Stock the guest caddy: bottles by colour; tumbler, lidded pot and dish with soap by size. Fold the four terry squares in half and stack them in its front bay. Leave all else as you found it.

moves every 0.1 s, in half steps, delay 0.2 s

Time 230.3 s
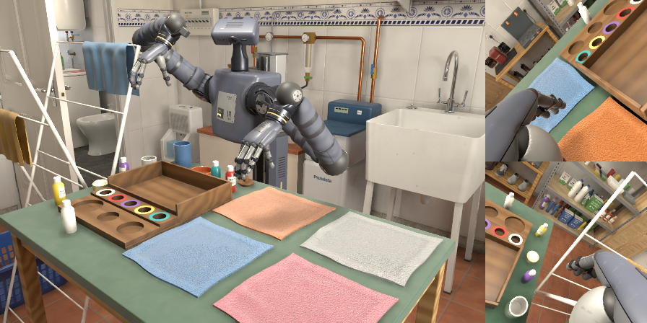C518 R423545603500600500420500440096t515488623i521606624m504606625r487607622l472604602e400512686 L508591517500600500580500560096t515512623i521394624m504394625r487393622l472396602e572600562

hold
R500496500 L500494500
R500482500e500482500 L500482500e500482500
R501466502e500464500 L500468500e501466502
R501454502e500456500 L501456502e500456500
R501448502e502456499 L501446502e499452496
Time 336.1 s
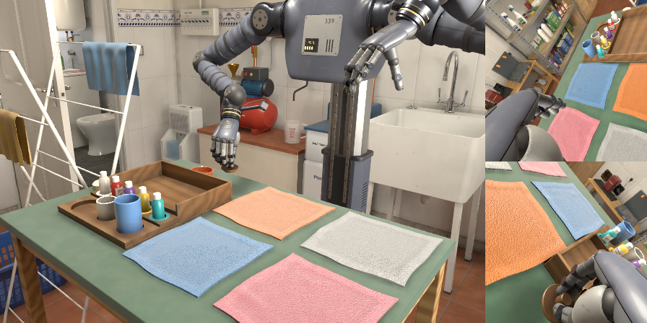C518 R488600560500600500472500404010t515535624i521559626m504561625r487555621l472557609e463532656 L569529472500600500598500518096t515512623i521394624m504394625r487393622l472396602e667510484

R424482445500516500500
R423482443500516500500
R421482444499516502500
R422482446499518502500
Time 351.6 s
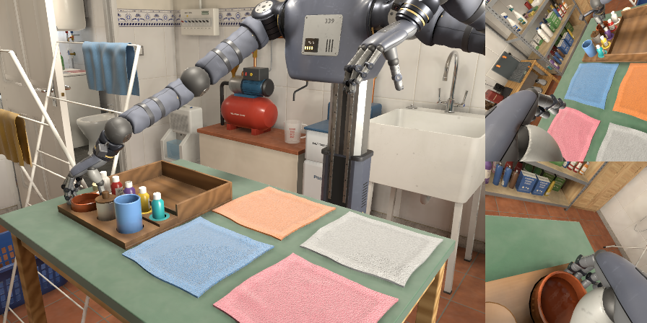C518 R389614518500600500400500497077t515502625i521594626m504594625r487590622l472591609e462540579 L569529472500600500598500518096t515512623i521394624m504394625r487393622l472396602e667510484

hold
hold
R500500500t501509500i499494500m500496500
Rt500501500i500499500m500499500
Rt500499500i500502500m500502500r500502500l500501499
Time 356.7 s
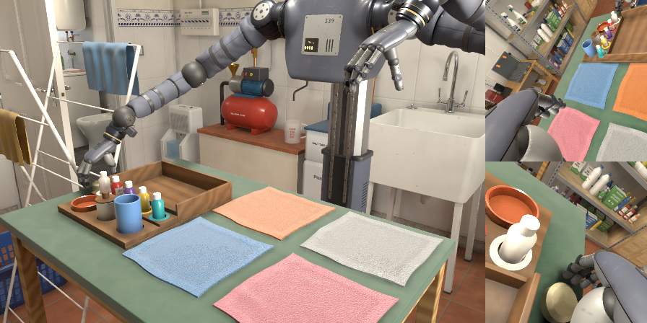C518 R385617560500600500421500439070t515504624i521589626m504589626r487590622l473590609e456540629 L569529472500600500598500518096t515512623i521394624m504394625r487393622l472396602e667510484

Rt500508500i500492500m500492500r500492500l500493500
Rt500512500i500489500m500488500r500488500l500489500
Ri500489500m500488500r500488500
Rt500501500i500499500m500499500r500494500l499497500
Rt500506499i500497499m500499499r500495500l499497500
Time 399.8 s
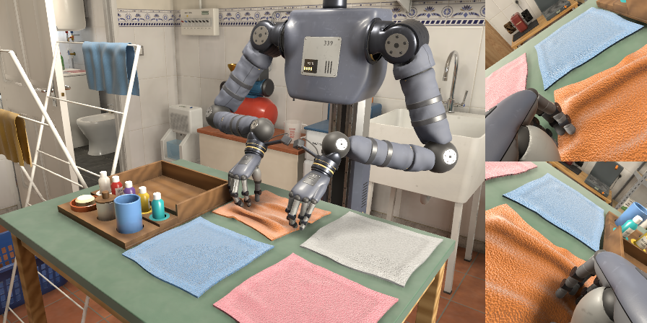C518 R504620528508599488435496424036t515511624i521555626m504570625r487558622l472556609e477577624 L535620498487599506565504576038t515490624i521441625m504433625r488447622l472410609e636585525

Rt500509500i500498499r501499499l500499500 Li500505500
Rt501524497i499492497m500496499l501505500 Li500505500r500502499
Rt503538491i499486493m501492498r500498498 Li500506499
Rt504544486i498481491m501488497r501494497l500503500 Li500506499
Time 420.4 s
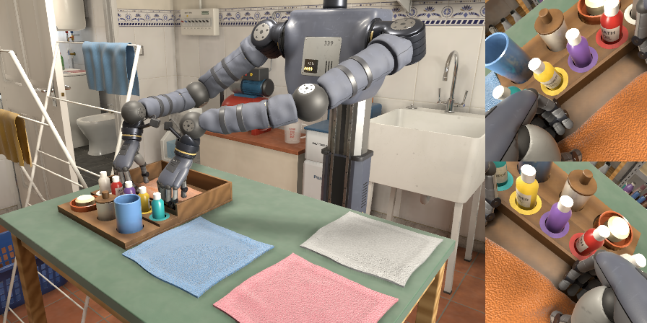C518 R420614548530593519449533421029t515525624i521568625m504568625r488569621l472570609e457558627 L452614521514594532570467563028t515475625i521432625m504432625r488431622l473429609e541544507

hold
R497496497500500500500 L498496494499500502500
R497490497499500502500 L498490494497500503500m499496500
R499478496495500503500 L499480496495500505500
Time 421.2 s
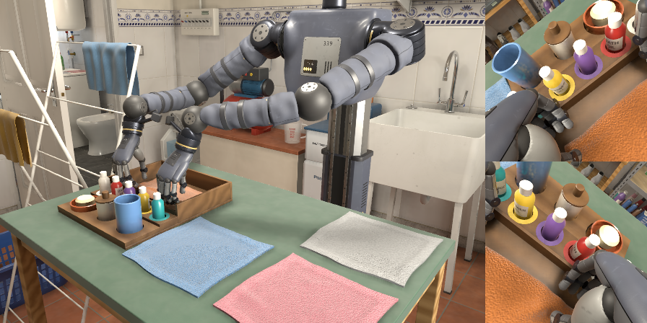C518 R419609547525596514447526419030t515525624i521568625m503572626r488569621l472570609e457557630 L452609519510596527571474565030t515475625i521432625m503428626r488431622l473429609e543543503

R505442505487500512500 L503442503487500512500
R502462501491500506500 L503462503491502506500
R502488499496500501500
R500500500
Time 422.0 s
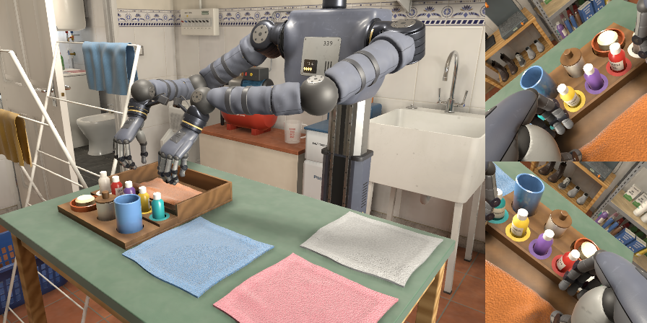C518 R420597548517598504445513417029t515525624i521568625m504569625r488569621l472570609e457553639 L452597520502598517574487567028t515475625i521432625m504431626r488431622l473429609e545538496

R520466474492502508500t500484500i500516500m500516500r500513501l501515501 L521466476492498508500t500516500i500484500m500484500r500484500l500484500
R535472452491504506500r500513500 L535474452493498506500r500485500e536484447
R546488430495504503500r500509500 L544488431495496505500i500491500
R550498421497504503500l500503499 L549498419497496505500l500498500
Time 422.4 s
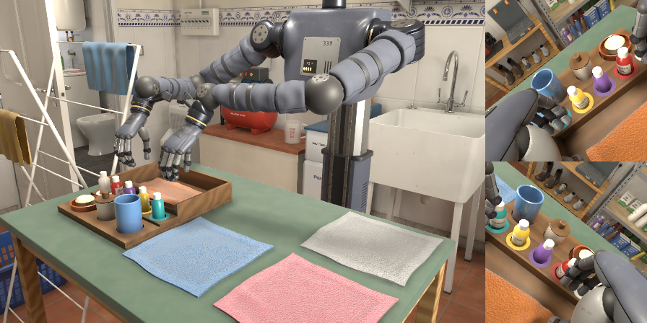C518 R422592544513599500444507417050t515515624i521580625m504580625r488578622l473582610e457553639 L455592516497599513573493568049t515485625i521421625m504421626r488421622l472418609e547537492

R551500417497504503500r500503500 L551502417499496502500l500499500
R551500419496504501500 L553502418499496502500e565496446
R551500419496504501500 L554500420499496502500e566492450
R551502419496504501500 L554500420497496503500e565494456
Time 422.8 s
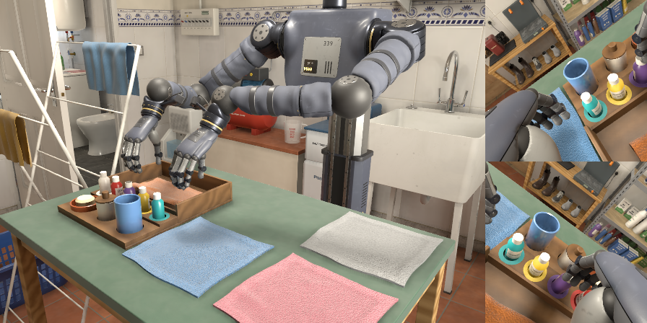C518 R433592526512599496442504419061t515509624i521584625m504585625r488585622l473587609e458560627 L466592499494599511571497570060t515491625i521415625m504415626r488415622l472413609e559536479

R553502418495504503500 L553502418497496503500e567496462
R553502418495504503500 L551502417499496502500e568494466
R551502419496504501500 L551502419499496502500e567494470
R551502419496504501500 L551502419499496502500e566494475
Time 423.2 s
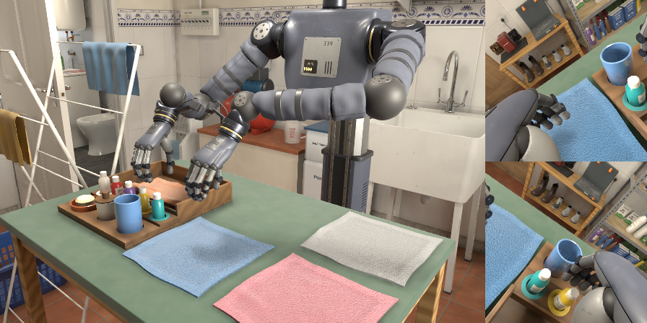C518 R445592508510599493439500421061t515509624i521584625m504585625r488585622l473587609e462566611 L478592480491599509569500572060t515491625i521415625m504415626r488415622l472413609e574535469

R551500419497504503500 L551502419499496502500e567494479
R548502421497504503500 L550502421497496505500e560492482
R543508427496504501500 L543508427497496505500
R526522440496502501500 L526522440
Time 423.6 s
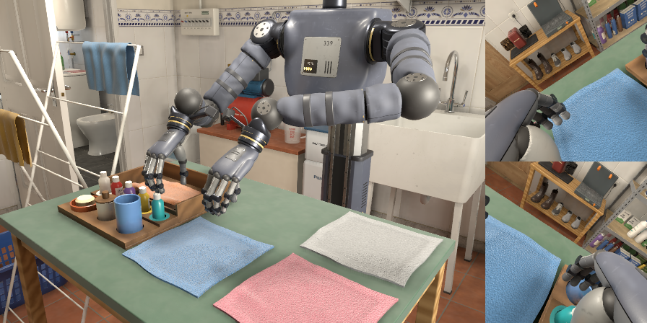C518 R456592490509599490437498423061t515509624i521584625m504585625r488585622l473587609e468568593 L489592462489599507567502574060t515491625i521415625m504415626r488415622l472413609e589533464

R506536453 L506536453500498500500
R490546468 L490546468
R482552478 L482552478
R486554485 L486554485
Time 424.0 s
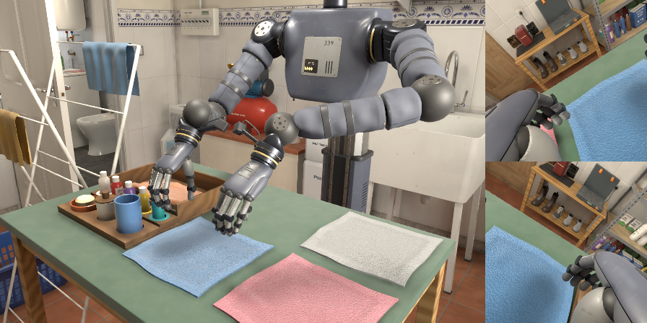C518 R461598477508599488436496424061t515509624i521584625m504585625r488585622l473587609e474569581 L494598449487599506565504576060t515491625i521415625m504415626r488415622l472413609e596534463

R492552492 L491550490
R497548497 L497548497e486518510
R500542500 L500542500
R501532502 L500530500
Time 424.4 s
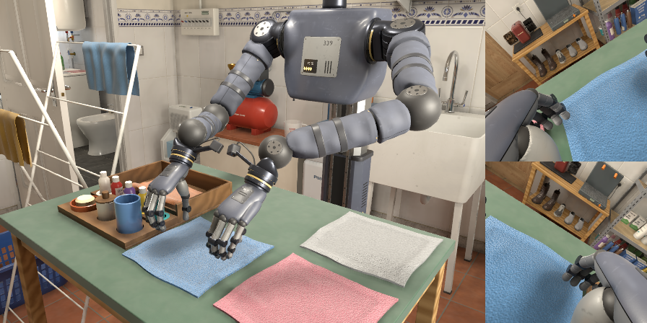C518 R458610474508599488436496424061t515509624i521584625m504585625r488585622l473587609e477569579 L491610446487599506565504576060t515491625i521415625m504415626r488415622l472413609e591540466

R500520500 L501520502
R500508500
L500502500
hold
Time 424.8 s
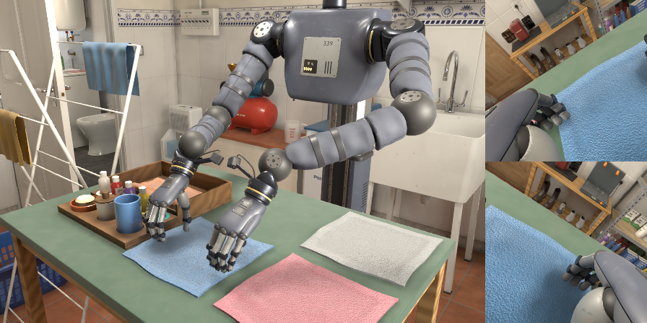C518 R458616474508599488436496424061t515509624i521584625m504585625r488585622l473587609e478571579 L491616446487599506565504576060t515491625i521415625m504415626r488415622l472413609e590543467

hold
R500502500 L500502500
R500506500 L500504500
R500510500 L500510500
R500512500 L500514500
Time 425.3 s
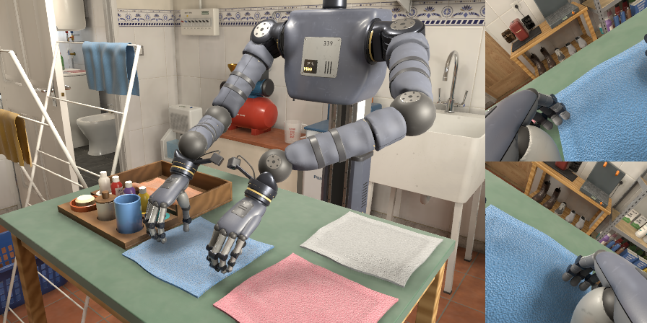C518 R458617474508599488436496424061t515509624i521584625m504585625r488585622l473587609e478571579 L491617446487599506565504576060t515491625i521415625m504415626r488415622l472413609e590543467

R500514500 L500514500
R501514502 L500512500
R501510502 L500510500
R500508500500502500500 L501508502
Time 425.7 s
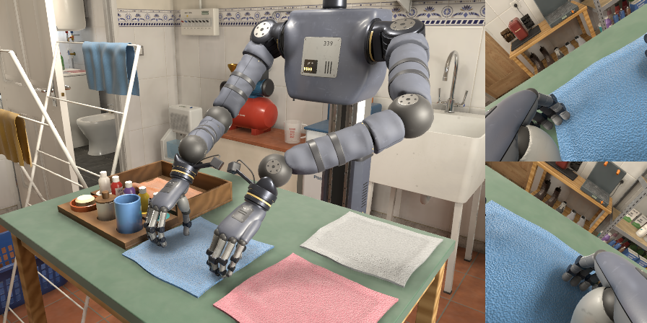C518 R458619474508599488436496424061t515509624i521584625m504585625r488585622l473587609e479571579 L491619446487599506565504576061t515491625i521415625m504415626r488415622l472413609e589544468

hold
L500508500
hold
Rt501499500m499499500 Lt500501500
Rt501505500i500496500m499496500r500496500l500495500 Lt500496500i500504500m500504500r500504500l500505500
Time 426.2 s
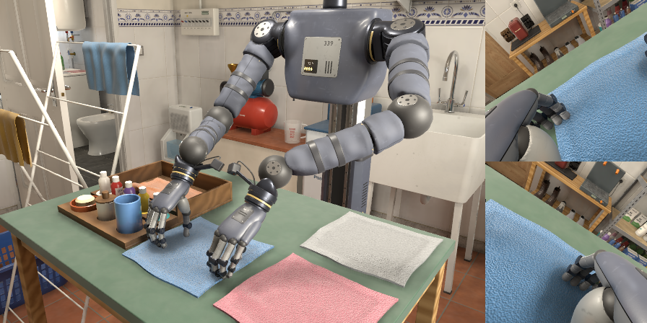C518 R458620474508599488435496424061t515509624i521584625m504585625r488586622l473587609e480572579 L491620446487599506565504576061t515491625i521415625m504415626r488415622l472413609e589545468

Ri500495500m500495500r500495500l500494500 Li500505500m500505500r500505500l500506500
Ri500495500l500494500 Li500505500r500505500l500506500
Rt500506500i500495500m500495500r500495500l500494500 Lt500495500i500505500m500505500r500505500l500506500
Ri500495500m500495500r500495500l500494500 Li500505500m500505500r500505500l500506500
Ri500495500r500495500l500494500 Li500505500m500506500r500505500l500506500
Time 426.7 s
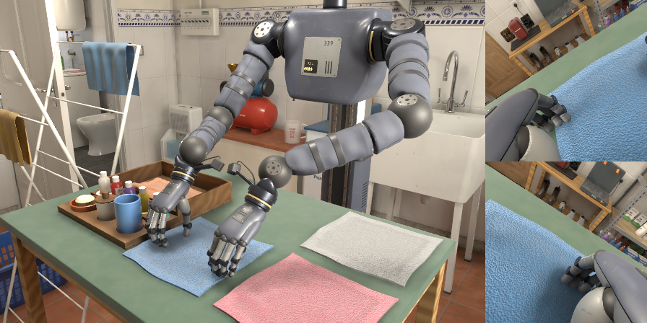C518 R458620474508599488435496424056t515510624i521579625m504582625r488581622l473581609e480572579 L491620446487599506565504576056t515490624i521420625m504418626r488420622l472419609e589545468

Rt500501500i500495500m500495500r500495500l500494500 Li500505500m500506500r500505500l500506500
Ri500495500m500495500r500495500l500495500 Lt500495500i500505500m500506500r500505500l500506500
Ri500495500m500495500r500494500l500495500 Li500505500m500506499r500505500l500505500
Ri500495500m500495500r500494500l500495500 Lt500499500i500505500m500506499r500505500l500505500
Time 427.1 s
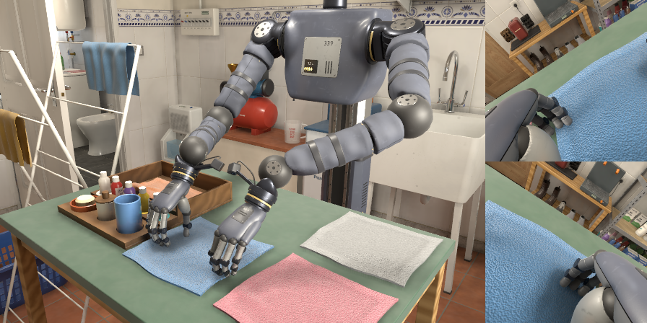C518 R458620474508599488435496424051t515510624i521573625m504578625r488575622l473573609e480572579 L491620446487599506565504576051t515490625i521427625m504422626r488426622l472427609e589545468

Ri500495500m500495500r500494500l500495500 Li500505500m500507499r500505500l500505500
Ri500495500m500495500r500494500l500495500 Li500505500r500505500l500505500
Ri500495500m500494500r500494500l500495500 Li500505500m500505500r500505500l500505500
Ri500495500r500494499l500495500 Li500505500m500505500r500505500l500505500
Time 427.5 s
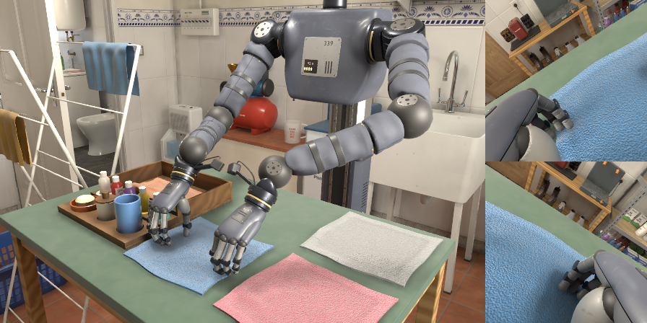C518 R458620474508599488435496424047t515509624i521568625m504575626r488570622l472568609e480572579 L491620446487599506565504576047t515491625i521432625m504426625r488432622l472433609e589545468

Ri500495500m500494499r500493499l500495500 Li500505500m500505500r500505500l500505500
R501508502i500495500m500493499r500494499l500495500 Li500506500m500506500r500505500l501505500
Ri500495500r500495500l500495500 Li500506500m500506499r500505500l501505500
Ri500494500m500494500r500496500l500495500 Li500506500m500507499r500505500l500505500
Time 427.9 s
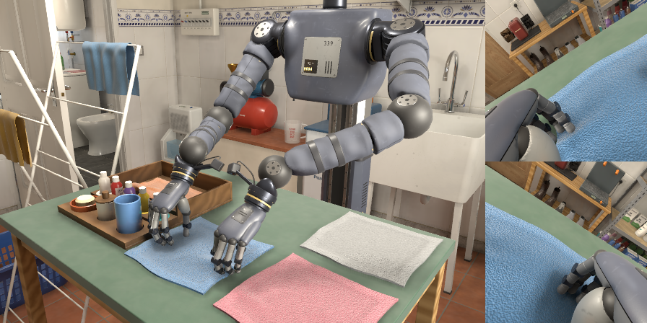C518 R458620474507599488435495424043t514509624i521561626m504572626r488561621l472561609e480572579 L491620446487599506565504576042t515491625i521439626m504429626r488439622l472440609e589545468

Ri500494500m500494500r500496500l500495500 Li500507500m500501499r500505500l500505500
Ri500494499r500495500l500495500 Li500507500r500505500l500505500
Ri500494499m500499499r500495500l500495500 Li500508499r500506500l500505500
Ri500494499r500495500l501495500 Lt500493500m499500500r500501500l500502500
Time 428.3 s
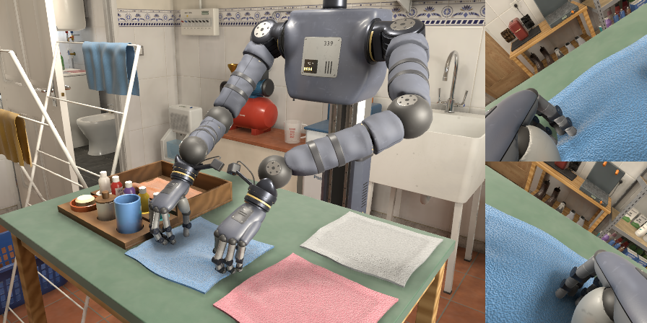C518 R458620474507599487435495424037t514509624i521555626m504568626r488556621l472554609e480572579 L491620446487599506565504576038t515491625i521444627m504433625r488445622l472446609e589545468

Rr500495500 Lt501478498i499510496m500505499l500497500
Ri500496499r500495500 Lt503464492i498515493m500510497r500499500
Rt501521498i500495498m500495499r500502500l500506500 Lt504454486i498518490m500514496r500502500l500499500
Rt503535493i499489494m500491497 Lt503463486i498513492m500514496r500505500l500504500
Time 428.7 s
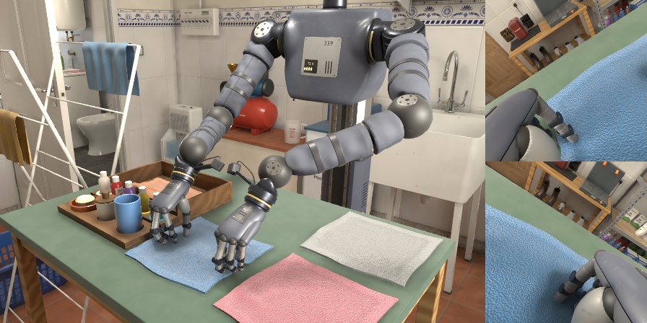C518 R458620474507599487435495424034t515510624i521548625m504569626r487551622l473549609e480572579 L491620447487599506565504576025t515484624i520456623m504433625r488447622l472447609e589545468

Rt504546487i498484492m501487496r500502499l500505500 Lt503472489i498510494m500510498r500506500l500505500
Rt503534487i498485492m501487496r500499500l500499500 Lt504474489i498513493m501508499
Rt503530488m501490497r500497500l500496500 Lt505475489
Rt504530487i497483491m500492499r500495500l500494500 Lt505474488i498516491m500506499
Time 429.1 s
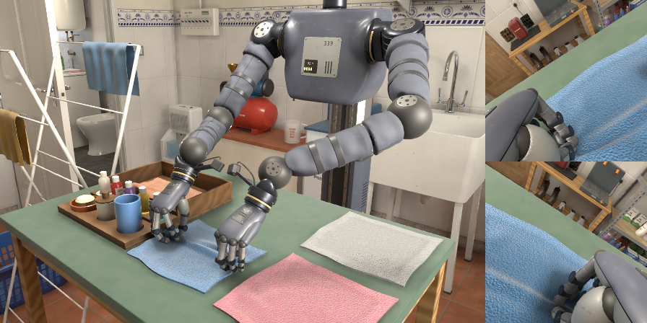C518 R458620474508599488435496424009t516529622i521544623m504563624r488552621l473555609e480572579 L491620447487599506565504576000t514464621i520458623m504447621r488451622l472449609e589545469

Rt504531487l500496500 Lt506473487
Rt504531486m500495500 Lm500506498
Rt504533485i497482490m500494499 Lt506473487
hold
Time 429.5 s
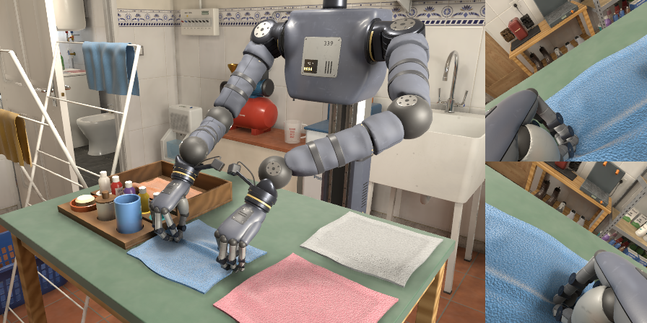C518 R458620474508599487435495424001t515533623i521546624m505552622r487548622l472549609e480572579 L491620447487599506565504576000t513462621i520457623m504450622r488453622l472451609e589545469

Lt506473487
Rt504533485m500494498
hold
Lm500506497
R499506502 L501502498
R499504502t504533484 L501498498
R498500501 L499494496m501505498
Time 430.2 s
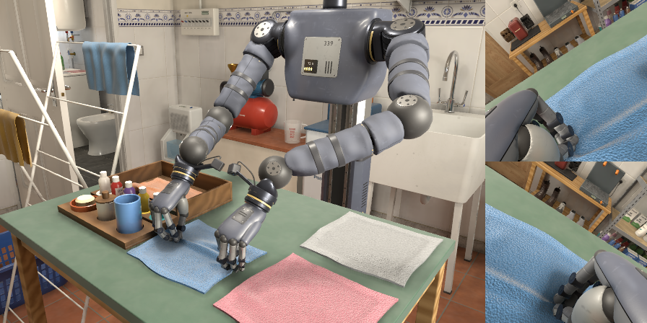C518 R458620474508599487435495424000t515534623i521547624m504550623r488547621l472549609e480572579 L491620447487599506565504576000t513461621i520456623m504451623r488453622l472451609e589545469

R498494501 L499490496t506474487
R499488502e490494503 L499488498
R498486501 L500486500m501503498
R500486500 L501486502
